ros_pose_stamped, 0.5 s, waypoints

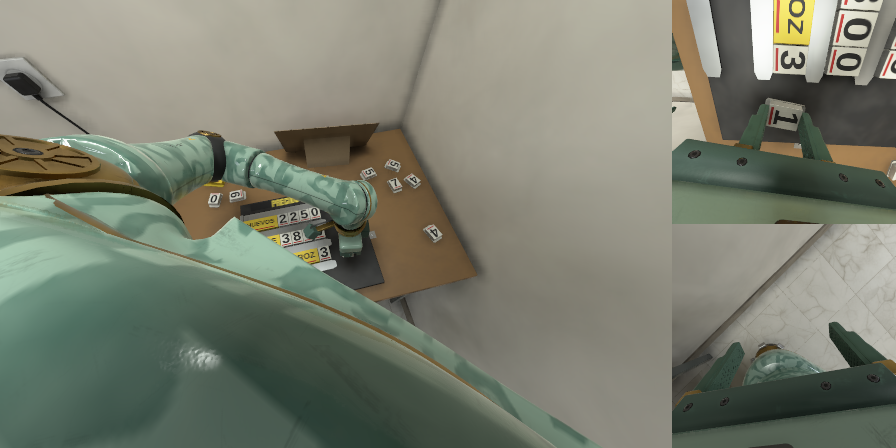R 55 -313 562, -3 -39 -92, -96 -23 13, 110. L 302 125 861, 0 -1 -100, 82 58 0, 39. Base. Head 32 63. Camera 99 34 1416, 39 24 -89, 53 -85 0
right_pose: {position: {x: 0.0546, y: -0.3126, z: 0.5622}, orientation: {x: 0.778, y: -0.595, z: 0.108, w: 0.169}}
right_gripper: {position: 0.1100}
left_pose: {position: {x: 0.3018, y: 0.1252, z: 0.8613}, orientation: {x: 0.460, y: 0.888, z: -0.003, w: 0.001}}
left_gripper: {position: 0.0389}
base: {forward: 0.0000, left: 0.0000, turn_left: 0.000}
head: {pan: 0.557, tilt: 1.099}

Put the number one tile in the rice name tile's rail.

right_pose: {position: {x: 0.0546, y: -0.3127, z: 0.5622}, orientation: {x: 0.778, y: -0.595, z: 0.108, w: 0.169}}
left_pose: {position: {x: 0.2961, y: 0.1336, z: 0.8474}, orientation: {x: 0.382, y: 0.924, z: -0.003, w: 0.000}}
left_gripper: {position: 0.0290}
base: {forward: 0.0001, left: 0.0000, turn_left: 0.000}
